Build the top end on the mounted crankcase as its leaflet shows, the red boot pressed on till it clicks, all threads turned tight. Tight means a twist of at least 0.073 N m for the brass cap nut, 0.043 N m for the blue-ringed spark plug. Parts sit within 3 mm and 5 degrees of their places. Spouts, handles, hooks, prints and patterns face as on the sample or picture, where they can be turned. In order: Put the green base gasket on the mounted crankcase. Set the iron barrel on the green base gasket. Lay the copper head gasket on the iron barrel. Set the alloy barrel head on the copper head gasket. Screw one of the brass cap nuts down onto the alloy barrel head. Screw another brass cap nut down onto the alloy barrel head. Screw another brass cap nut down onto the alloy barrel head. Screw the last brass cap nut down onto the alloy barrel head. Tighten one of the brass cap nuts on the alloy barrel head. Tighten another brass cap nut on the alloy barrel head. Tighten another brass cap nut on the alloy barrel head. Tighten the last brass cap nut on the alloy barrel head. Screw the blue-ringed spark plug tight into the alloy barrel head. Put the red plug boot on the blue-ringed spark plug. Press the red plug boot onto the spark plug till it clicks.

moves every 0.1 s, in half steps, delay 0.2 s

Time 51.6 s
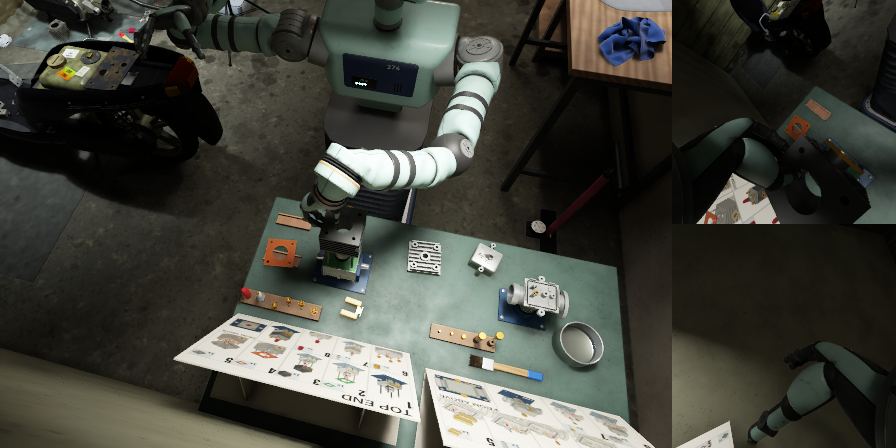C562 R424625406527524407415461465081t513490603i518589604m503590605e397676493 L495680348533594489591466477017t513475604i518445605m503445605e557664377

L504536505e503540501
L504536505e501540504
L503536503e501532504
L501532504e502528506
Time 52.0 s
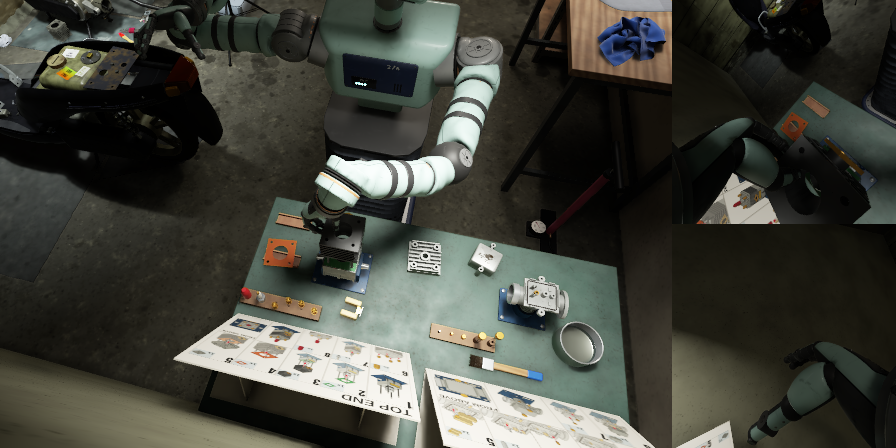C562 R424625406527524407415461465081t513490603i518589604m503590605e397677493 L495689348533594489591466477017t513475604i518445605m503445605e558671377

L502534506e500528506
L503526503e501522508
L503518503e500516506
L501512504e499510504
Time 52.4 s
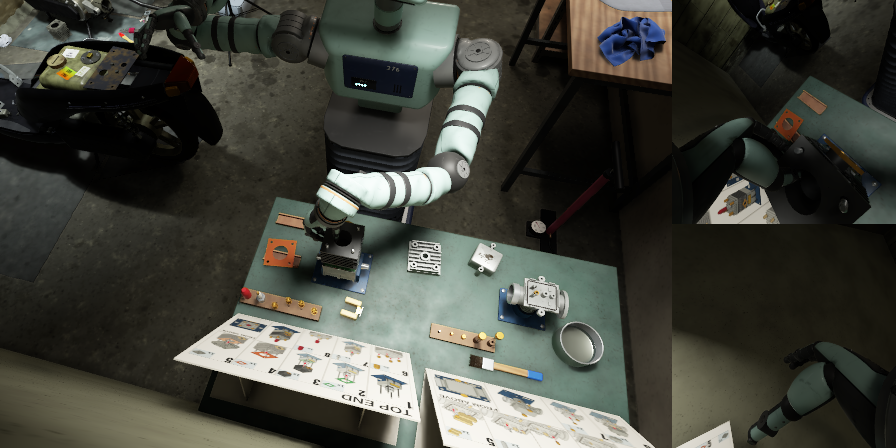C562 R424625406527524407415461465081t513490603i518589604m503590605e397677493 L495699348533594489591466477017t513475604i518445605m503445605e559679377

L501506504e499504504
L503498503e498500505
L503496503e498500505
Le497500503
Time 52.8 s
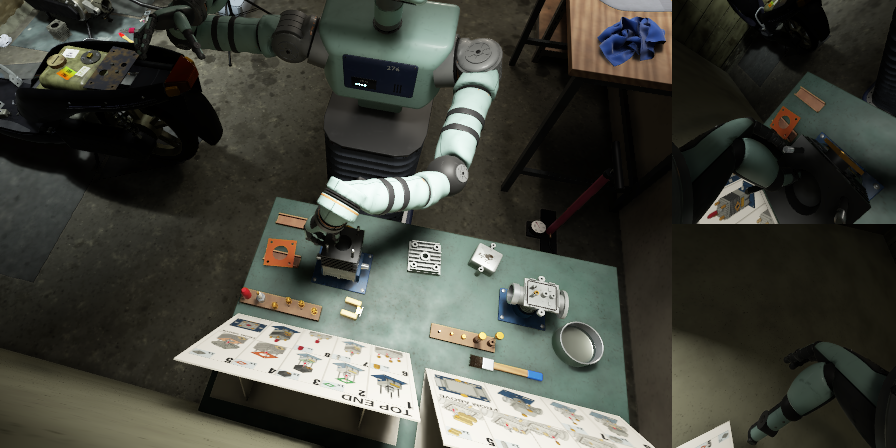C562 R424625406527524407415461465081t513490603i518589604m503590605e397677493 L495704348532594489591466477017t513475604i518445605m503445605e560682377

hold
L503492501
Lt501471487
hold
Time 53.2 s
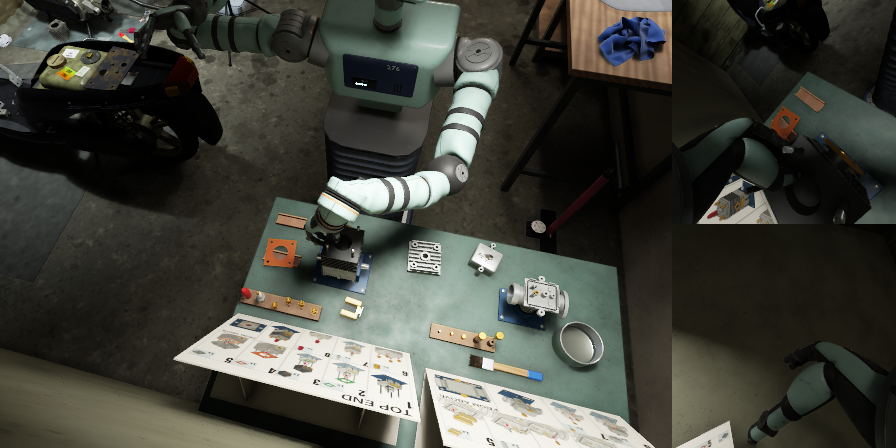C562 R424625406527524407415461465081t513490603i518589604m503590605e397677493 L495704348532594489591466477017t513475604i517446605m503445605e560682378

hold
L503498503498500501500t501475490i499517494m501509496
Lt500489497i500507498m501504499
Lt501500500i500499500m500499500
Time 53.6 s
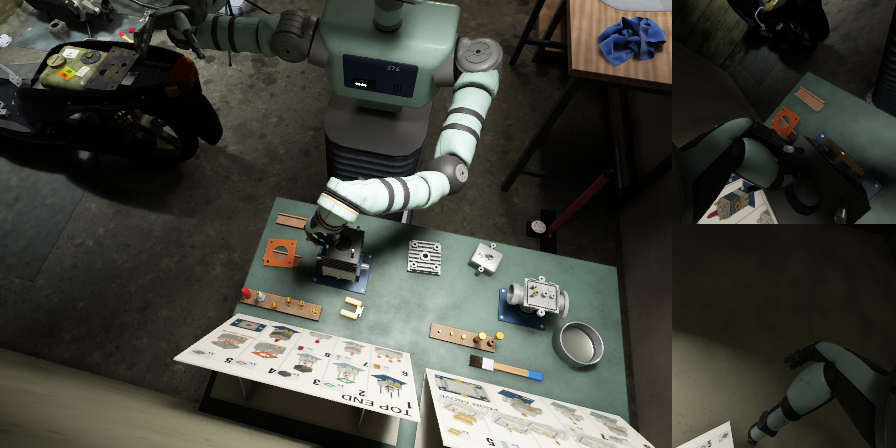C562 R424625406527524407415461465081t513490603i518589604m503590605e397677493 L495704348533594489591466477017t513475604i518446605m503445605e560682378

Lt500501500
Lt500501500i500498500m499498500
Lt500501500i500498500m500498500
Lt500504499i500495500m500495500
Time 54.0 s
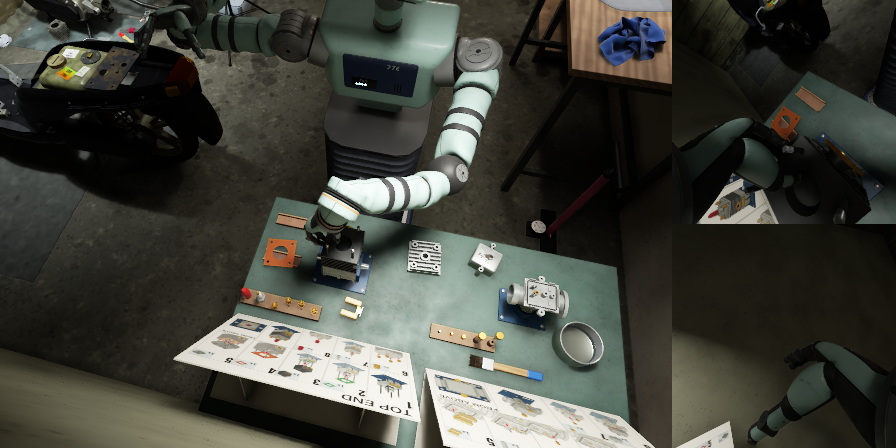C562 R424625406527524407415460465081t513490603i518589604m503590605e397677493 L495704348532594488591466477020t513477605i517444605m503444605e560683378

L503496503t500508499i500493500m500494500
Lt500506500i500496500m500496500
Lt500503500
hold
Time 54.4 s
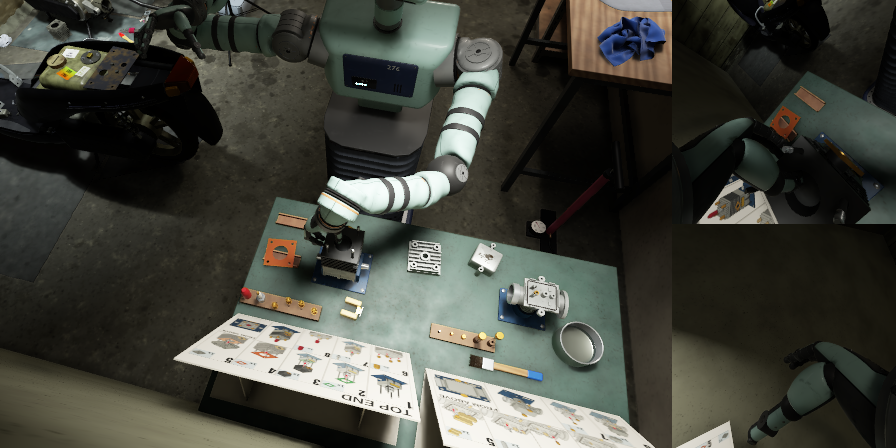C562 R424625406527524407415460465081t513490603i518589604m503590605e397677493 L495704348532594488591466477031t512483604i517438605m503438605e560682378

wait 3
L503496501
hold
L503498501
L503498501
hold
L503494501
L503472503
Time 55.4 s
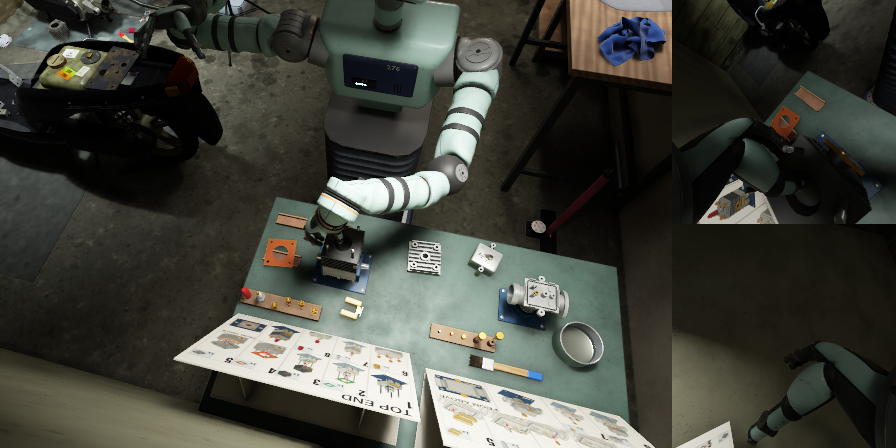C562 R424625406527524407415460465081t513490603i518589604m503590605e397677493 L495704348532594488591466477034t512484604i517438605m503438605e560682378

L503442503
L503422501501500502500
L505418502501498504500
L524436502504490511500
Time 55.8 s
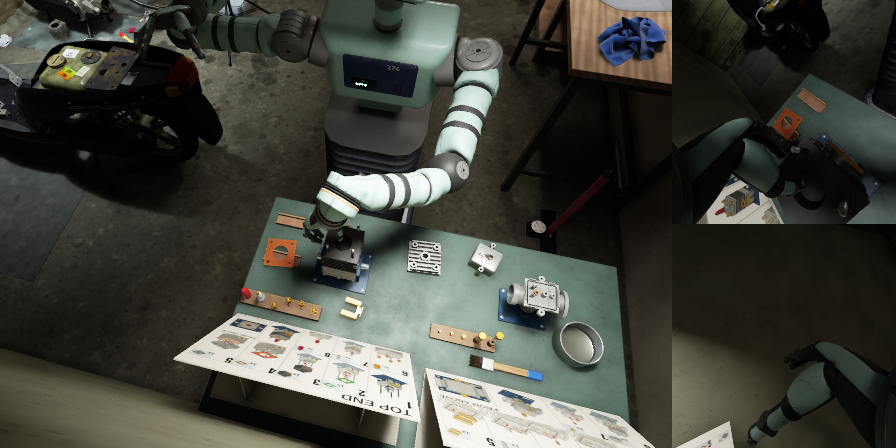C562 R424625406527524407415461465081t513490603i518589604m503590605e397677493 L495700348532594488591466477034t512484604i517438605m503438605e559678377

L548460498506482523500
L576478494506478530500
L598486495507478532500e606556488
L608490498504478530500e610562500
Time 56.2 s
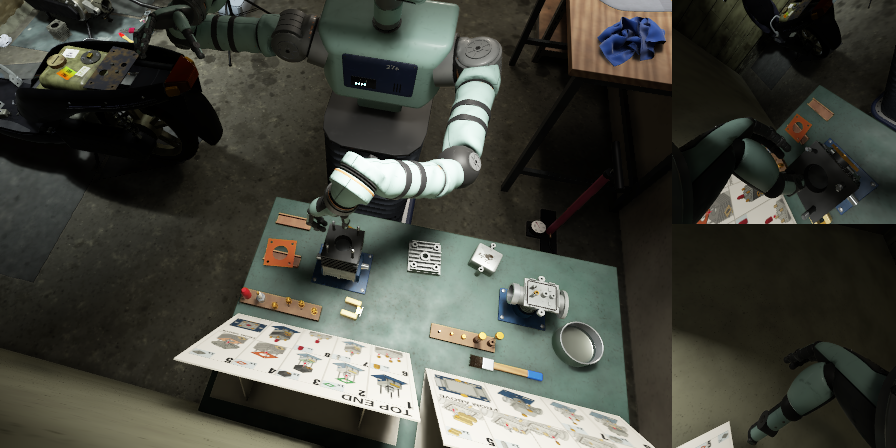C562 R424625406527524407415461465081t513490603i518589604m503590605e397677492 L499685348524597493595475483034t512484604i517438605m503438605e566673375

L611494497504478530500e610562510
L611496497502478531500e605560521
L611494497502478529500e599558529
L611496497500478530500e589556537
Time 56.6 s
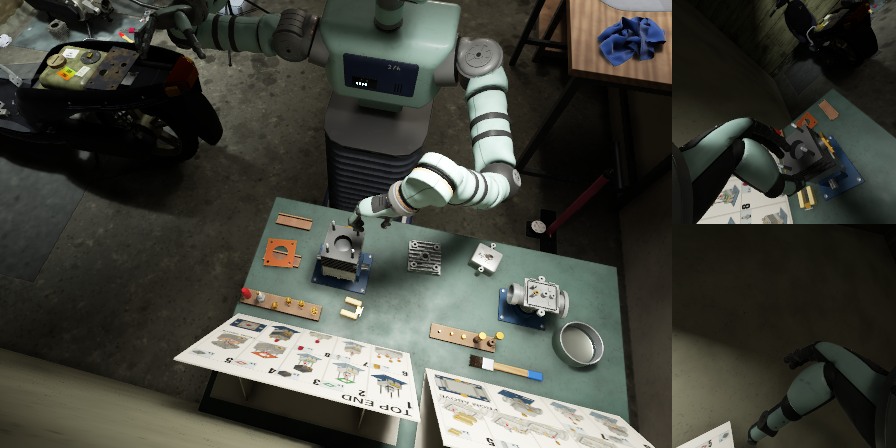C562 R425625406527524407415460465081t513490603i518589604m503590605e397677493 L520683347501600498600499499034t512484604i517438605m503438605e590686374

L609496498500478530500e582556546
L609496498497478529500e573554551
L609498498495478529500e562554555
L595498499496482525500e545548550
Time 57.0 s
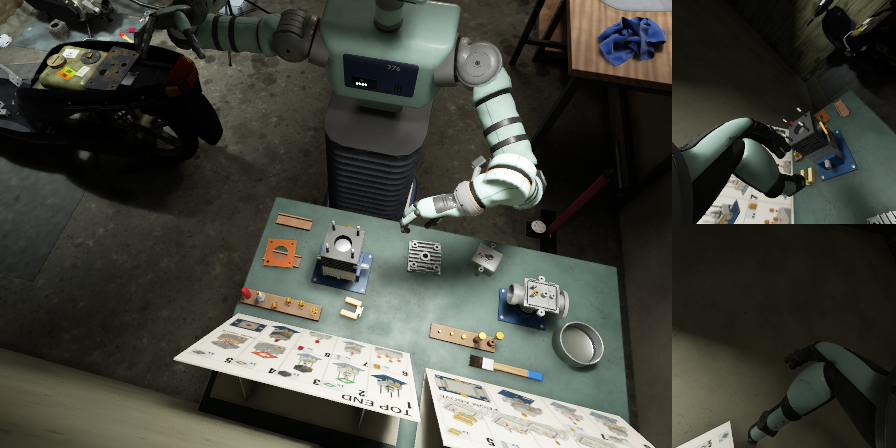C562 R424625406527524407415460465081t513490603i518589604m503590605e397677493 L543682346478597496596523516034t512484604i517438605m503438605e611698382

L574498500496486518500
L549498500498490511500
L527498499498494507500
L513498500
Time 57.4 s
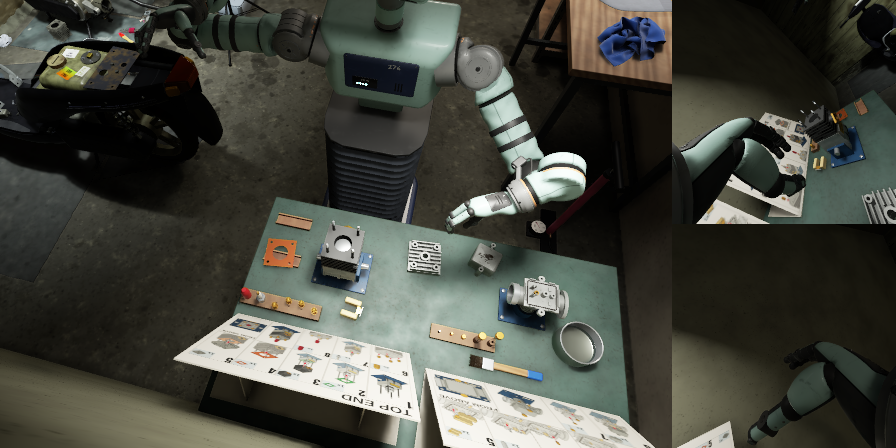C562 R425624406527524407415460465081t513490603i518589604m503590605e397677493 L561681345462592489588539526034t512484604i517438605m503438605e622709393

hold
hold
hold
hold
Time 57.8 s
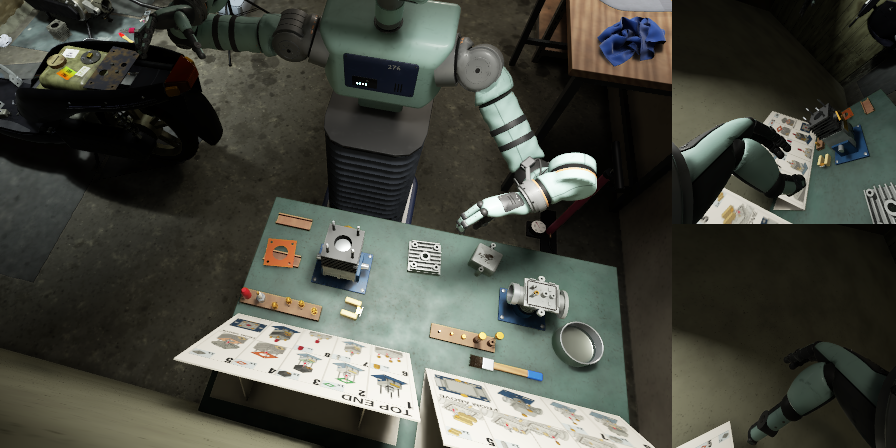C562 R425625406527524407415460465081t513490603i518589604m503590605e397677493 L567681345458590486585544529034t512484604i517438605m503438605e623710395

hold
L499498503
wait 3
Re499506490
Re497512480
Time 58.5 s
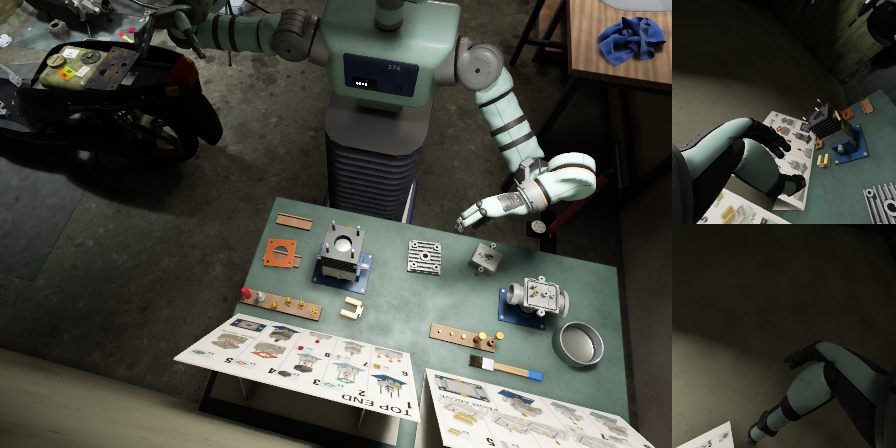C562 R425625406527524407415460465081t513490603i518589604m503590605e397677493 L566682345459590486585544529034t512484604i517438605m503438605e623710395

Re498512475
R509518490507496502500
R519544476518490502500
R528566465525484504500
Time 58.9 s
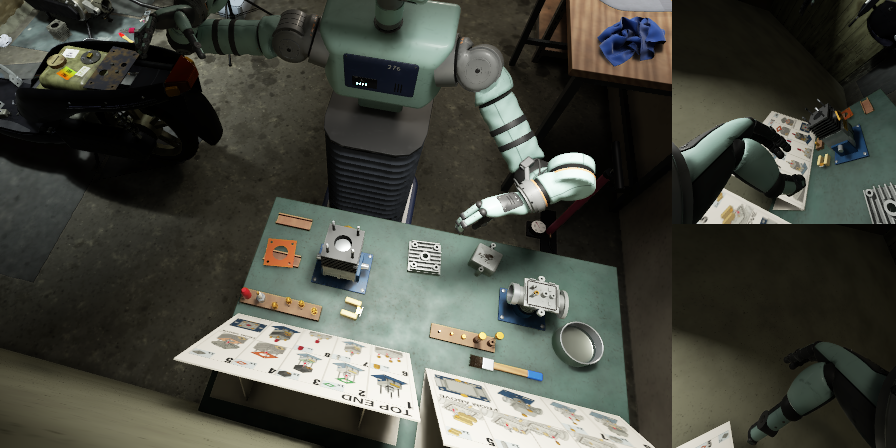C562 R425625406527525407415461465081t513490603i518589604m503590605e396679489 L566682345459590486585544529034t512484604i517438605m503438605e623710395

R532576457528480507500
R534582452530480508500
R534582452531480510500
R535582454530480513500
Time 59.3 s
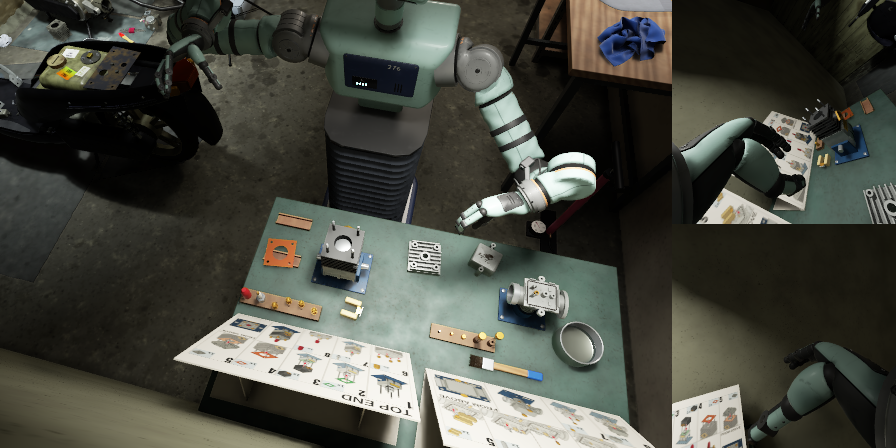C562 R430639398535540416421465450081t513490603i518589604m503590605e396679489 L566682345459590486585544529034t512484604i517438605m503438605e623710395

R535582454530480513500
R535584454529480515500
R533584455527480516500e506420475
R530580458527482516500e501450455
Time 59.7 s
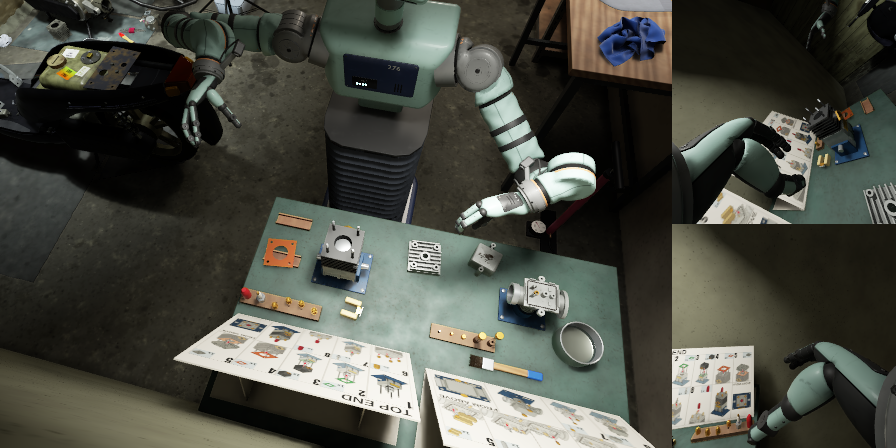C562 R439661387542564436434473430081t513490603i518589604m503590605e396672487 L566682345459590486585544529034t512484604i517438605m503438605e623710395

R527576461525482517500e496510427
R530578458524482519500
R533582455524480521500
R537584453523480524500
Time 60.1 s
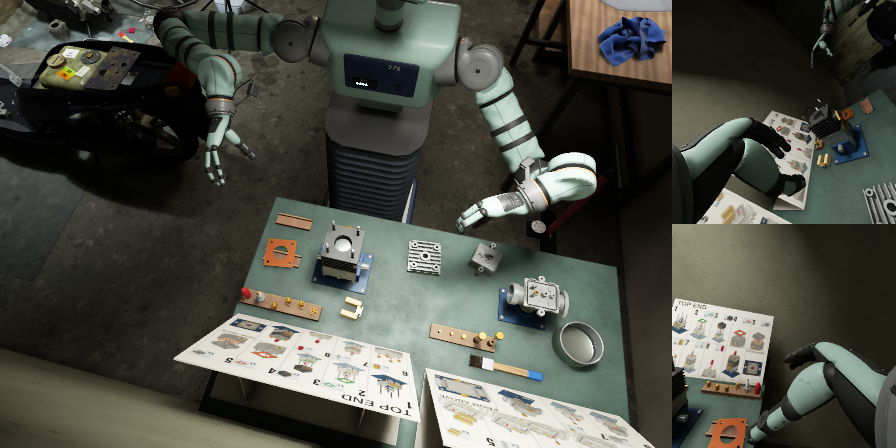C562 R445680377541580456448480417081t513490603i518589604m503590605e396664478 L567682345459590486585544529034t512484604i517438605m503438605e623710395

R541584454521480524500
R539582455519480525500
R537584455519480525500
R534584457517482526500
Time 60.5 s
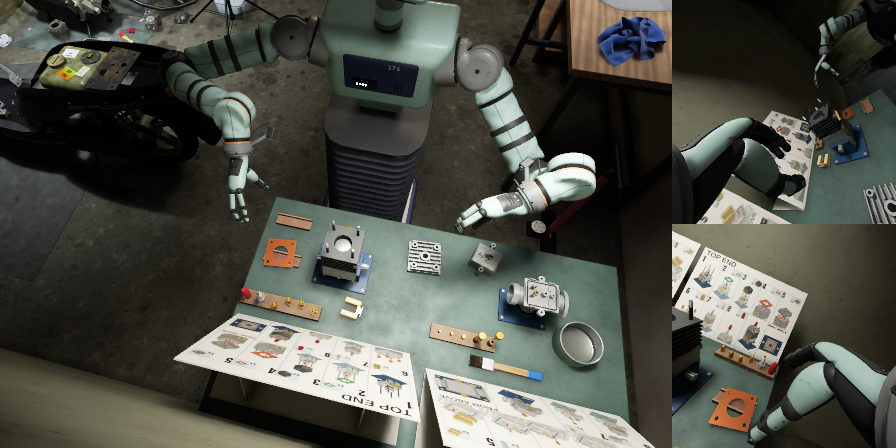C562 R453700367531592477465488407081t513490603i518589604m503590605e398678456 L566682345459590486585543529034t512484604i517438605m503438605e623710395

R532584459516482526500
R527582467514482527500
R520578478511482526500
R512564487507486521500
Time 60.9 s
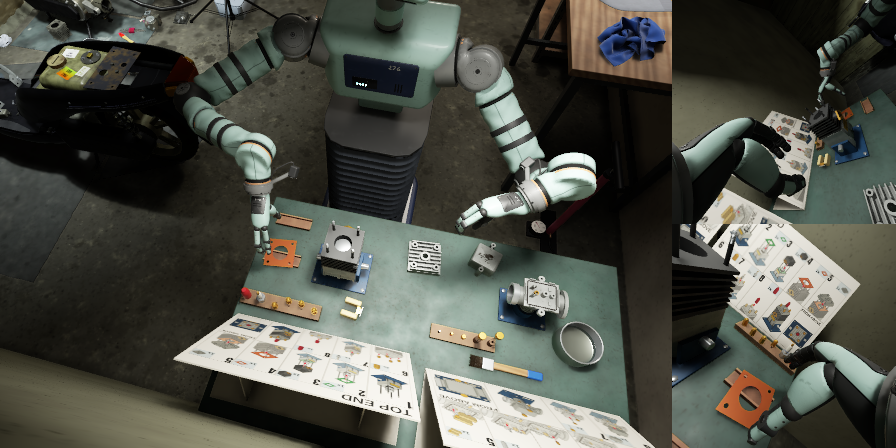C562 R460717359516598492479495402081t513490603i518589604m503590605e407688440 L566682345459590486585544529034t512484604i517438605m503438605e623710395

R505542496505492513500
R501522502503496508500
R499508503
R499502503
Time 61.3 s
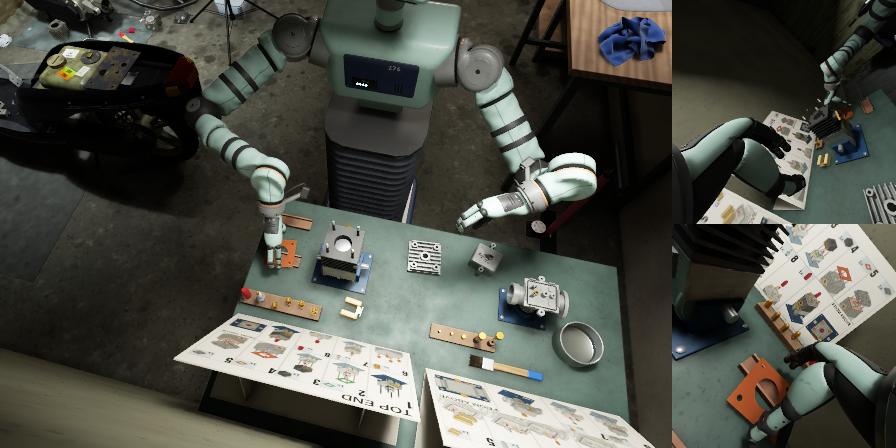C562 R462732355500600500490500400081t513490603i518589604m503590605e413694434 L567682345459590486585544529034t512484604i517438605m503438605e623710395

hold
hold
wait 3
R499494503
R499494504
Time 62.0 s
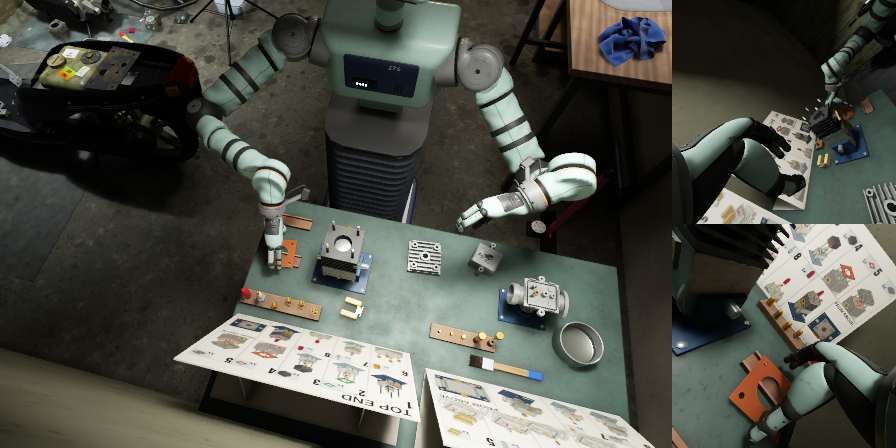C562 R462733355500600500490500400081t513490603i518589604m503590605e413695434 L567682345459590486585544529034t512484604i517438605m503438605e623710395

hold
R501496502
hold
hold
R499502503
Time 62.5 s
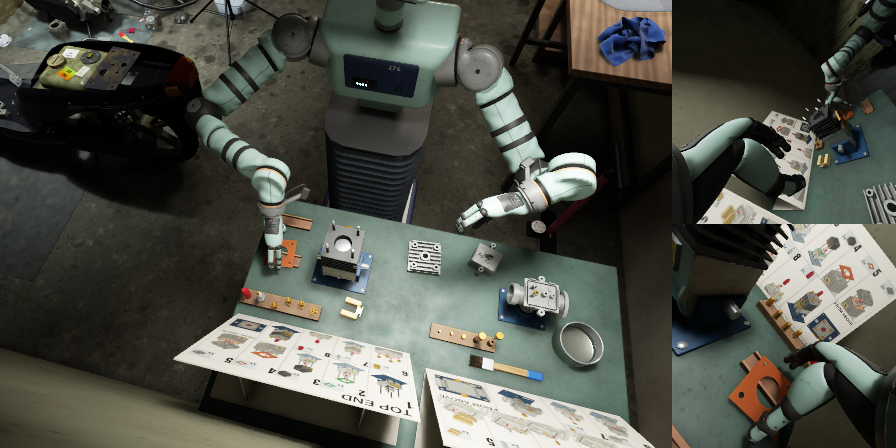C562 R462733356500600500490500400081t513490603i518589604m503590605e413694434 L567682345459590486585544529034t512484604i517438605m503438605e623710395

R499506503
R500508500
R500508500
R500508500
R498508501
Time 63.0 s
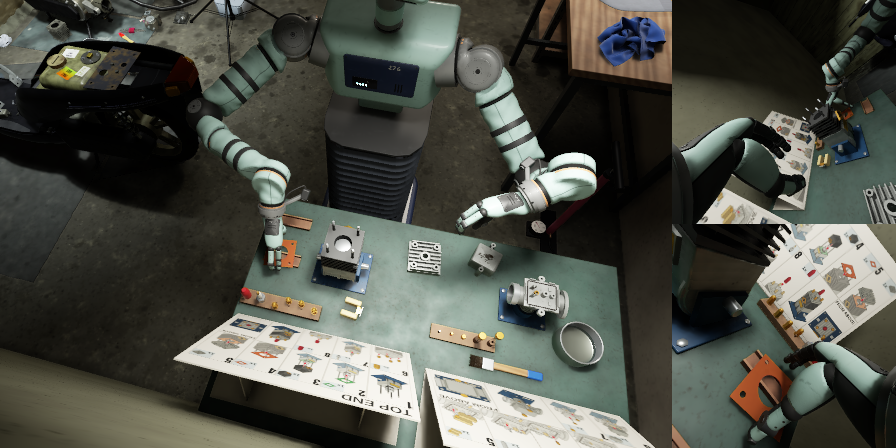C562 R462734355500600500490500400081t513490603i518589604m503590605e413695434 L566682345459590486585544529034t512484604i517438605m503438605e623710395

R499508503
R499508503
R501508502
R501506502
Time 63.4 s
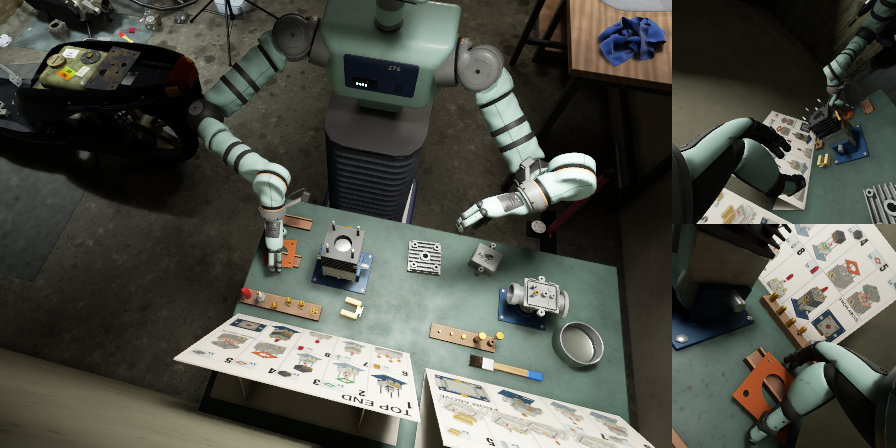C562 R462737355500600500490500400081t513490603i518589604m503590605e414697434 L567682345459590486585544529034t512484604i517438605m503438605e623710395

R501504502
R501504502
R501506502
R501496502
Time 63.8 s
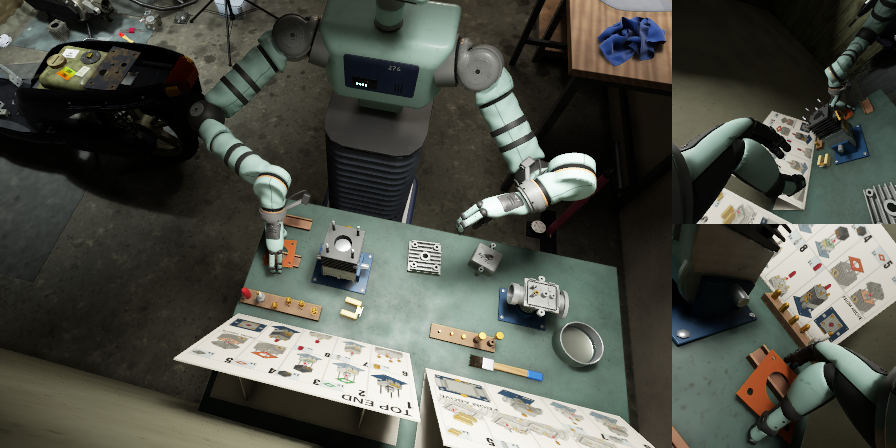C562 R462739355500600500490500400081t513490603i518589604m503590605e414698434 L567682345459590486585544529034t512484604i517438605m503438605e623710395

hold
hold
R499498503
hold
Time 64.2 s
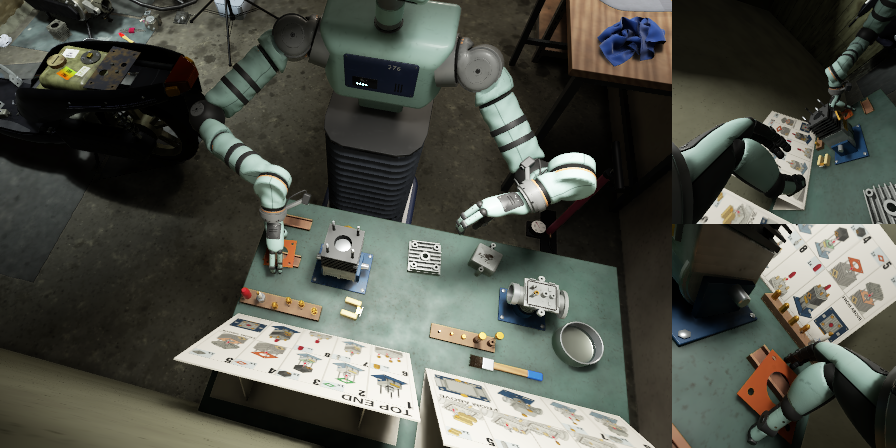C562 R462739355500600500490500400081t513490603i518589604m503590605e414698434 L566682345459590486585544529034t512484604i517438605m503438605e623710395

hold
R499500503
Rt500502501i500498501m500497500
R499502503t500508501i500492501m500491500
Rt500511501i500489501m500487500
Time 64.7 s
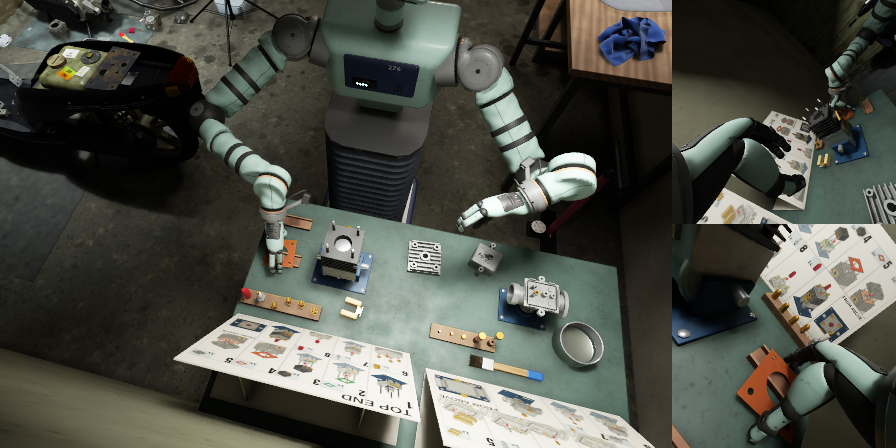C562 R462739355500600500490499400081t513490603i518589604m504590605e414698434 L567682345459590486585544529034t512484604i517438605m503438605e623710395

Rt500512501i500488500m500486501
Rt500502500i500501500m500486501
Rt500499500m500487501
Rm500487500
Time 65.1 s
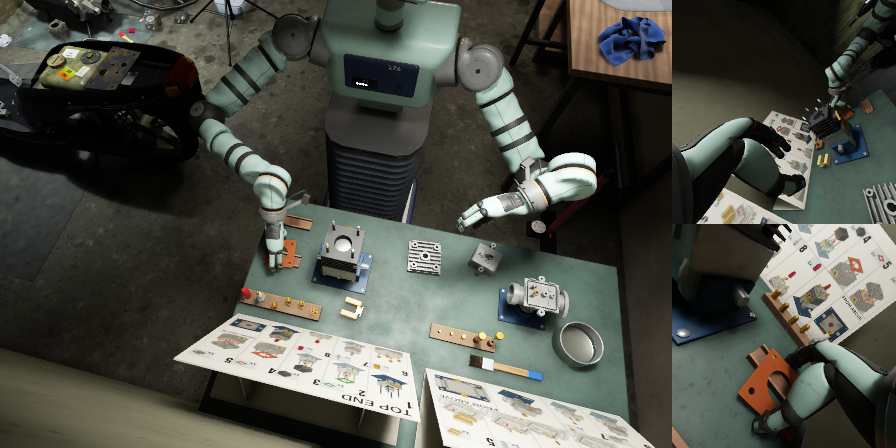C562 R462739355500600499490499400072t513497604i518581605m504582605e414698435 L567682345459590486585544529034t512484604i517438605m503438605e623710395

Rt500507501i500494500m500501500
Rt500509501m500503500
Ri500495500
Ri500497501m500502501
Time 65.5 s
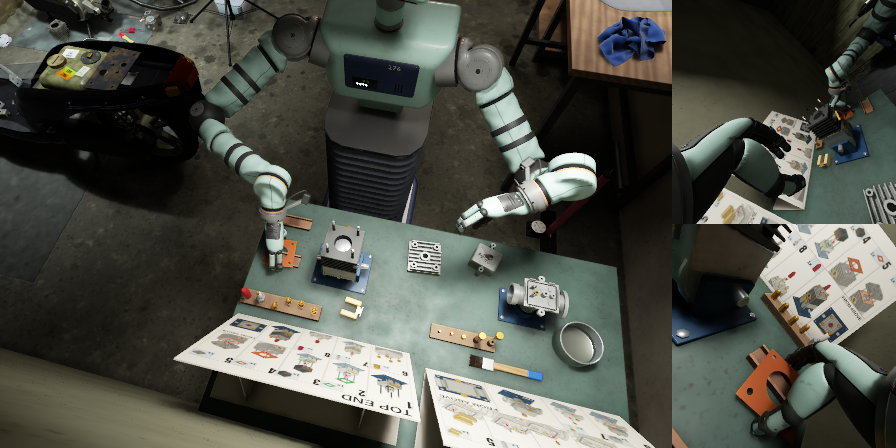C562 R462739355500600499490499400071t513496604i518581605m504577605e414698435 L567682345459590486585544529034t512484604i517438605m503438605e623710395

Rt500506501
hold
hold
R503474501502502499500
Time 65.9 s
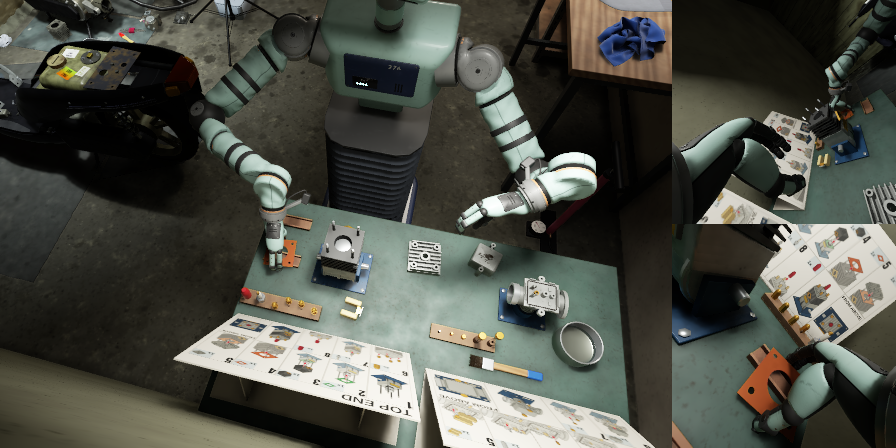C562 R462739355500600499490499400070t513497604i518581605m504578605e414698435 L567682345459590486585544529034t512484604i517438605m503438605e623710395

R506444500
R518416496502502499500
R530400494502504499500
R538396493502506499500
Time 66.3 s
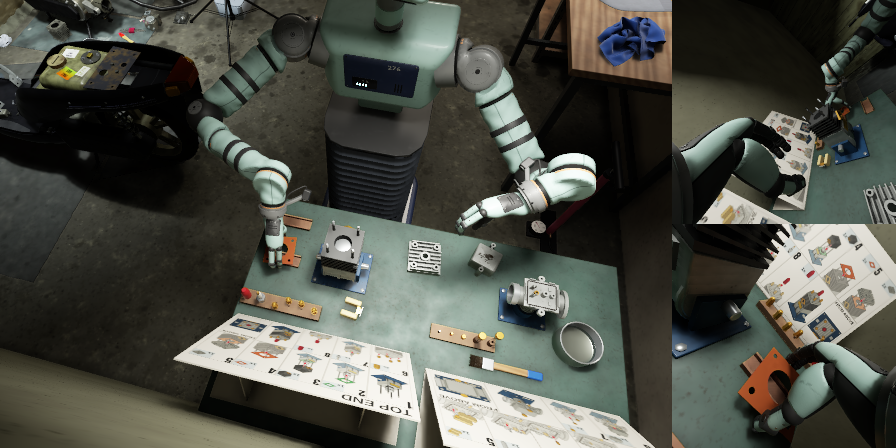C562 R463731355500600500489500401071t513497604i518581605m504580605e414695433 L566682345459590486585544529034t512484604i517438605m503438605e623710395

R540398492502506499500
R541398490504504499500
R542400487504504499500
R550406485502506499500
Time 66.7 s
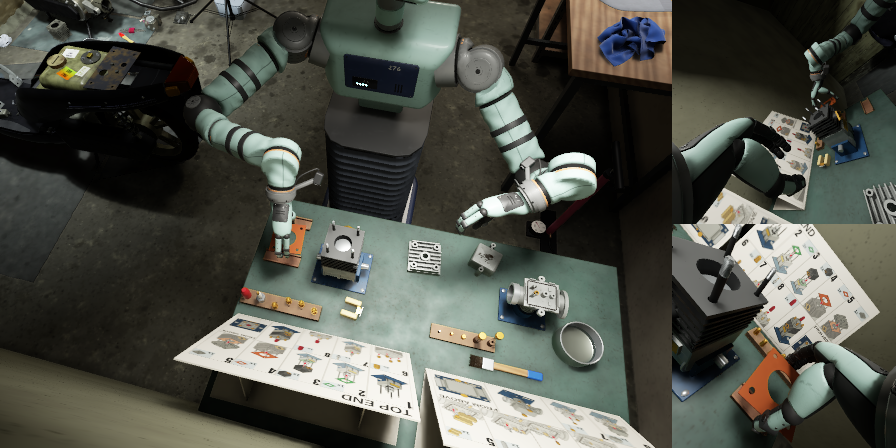C562 R471709353500600502485502401071t513497604i518581605m504580605e418683424 L567682345459590486585544529034t512484604i517438605m503438605e623710395

R561412485502506499500
R577430484502506499500
R587450482502506499500
R585480483500504500500
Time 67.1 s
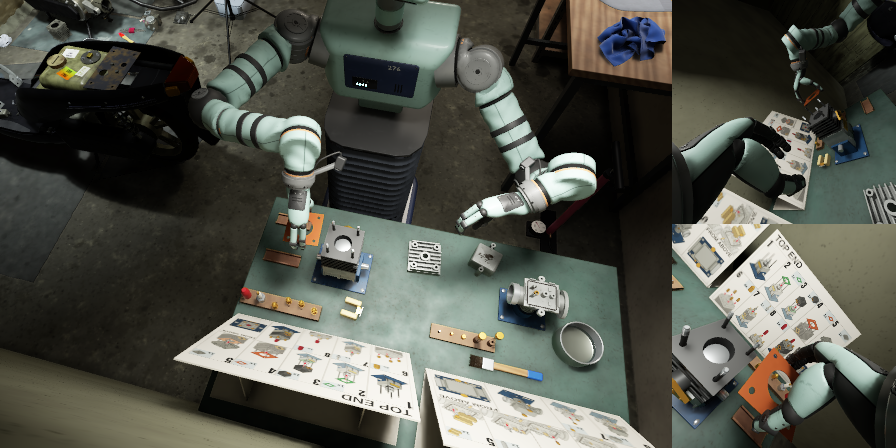C562 R481692350501600504482504402071t513497604i518582605m504580605e427668414 L566682345459590486585544529034t512484604i517438605m503438605e623710395

R574504487500504500500
R546514492502504499500
R519514500
R503510503
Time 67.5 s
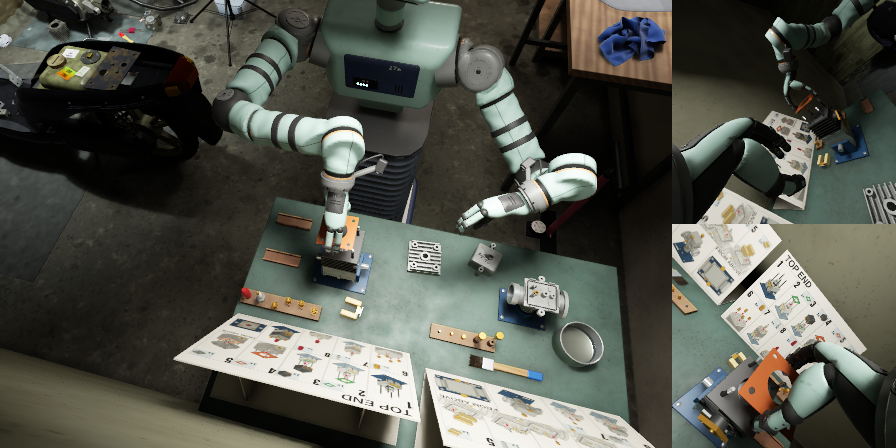C562 R501687345501600506477506403071t513497604i518582605m504580605e443661406 L567682345459590486585544529034t512484604i517438605m503438605e623710395

R499504503497500499500
hold
hold
hold
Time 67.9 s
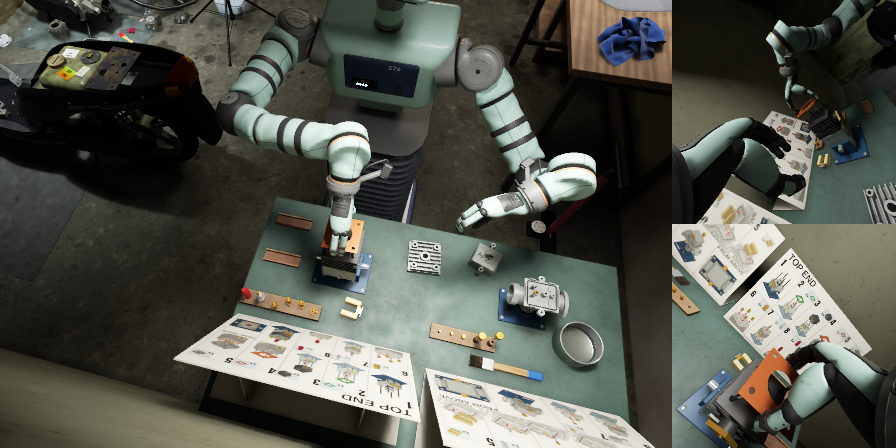C562 R502690345501600505477506403071t513497604i518582605m504580605e446662405 L566682345459590486585544529034t512484604i517438605m503438605e623710395

hold
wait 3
R498496505
hold
hold
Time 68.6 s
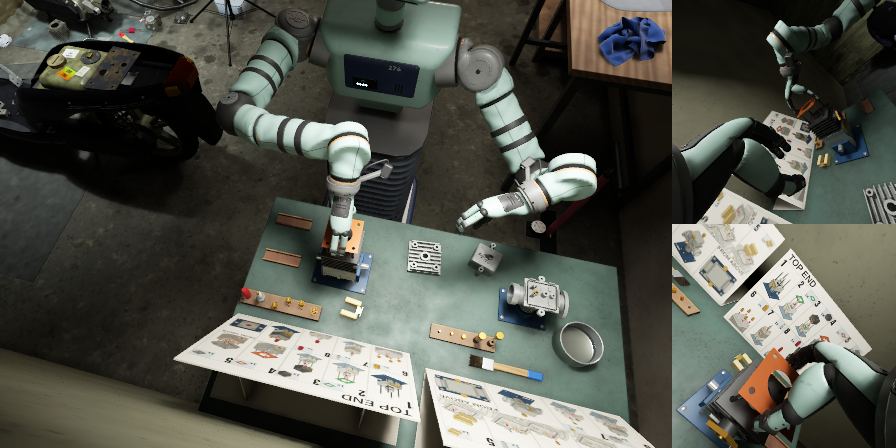C562 R503690345501600505477506403071t513497604i518582605m504580605e446662405 L567682345459590486585544529034t512484604i517438605m503438605e623710395

hold
R498506505499502503500
R498512507496504506500
R500514506
R499512504
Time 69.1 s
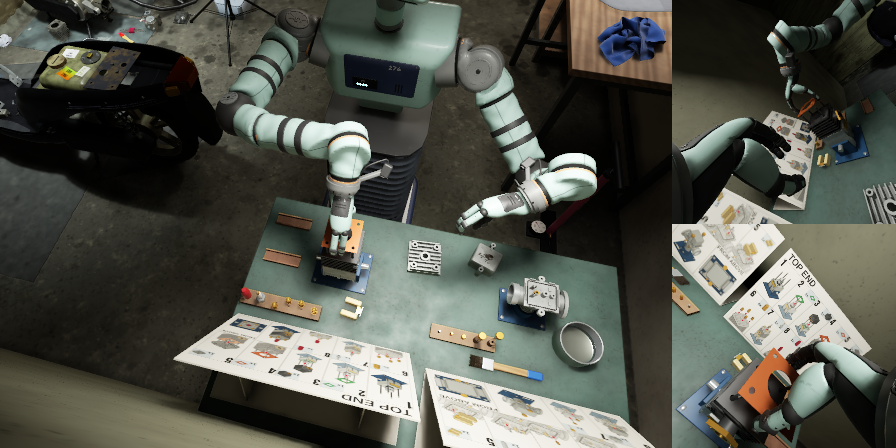C562 R502690345501600505477505403071t513497604i518582605m504580605e445662405 L567682345459590486585544529034t512484604i517438605m503438605e623710395

R499512503
R499514503
R499522503e500526500
R499528503e502530499
